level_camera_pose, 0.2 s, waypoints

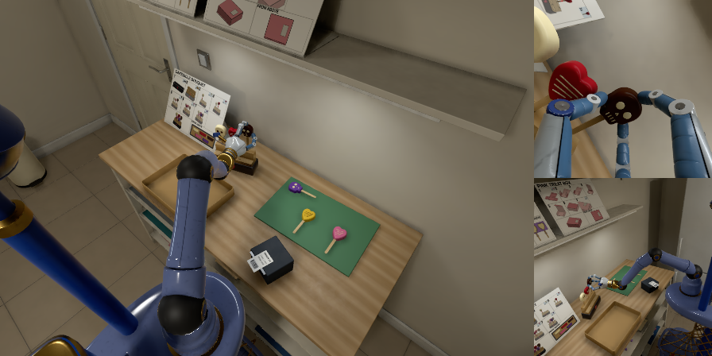R -93 800 1009, 36 0 93, 81 -49 -32, 50, tips 0 -33 146, 29 15 146, -29 16 146. Base. Camera 1026, 0 74 68, 100 1 0
R477700502536500593581451468050t500500500i500500500m500500500 B500500500

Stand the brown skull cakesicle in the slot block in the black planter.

R476701502536499593581450468035t500509498i490493496m512493496
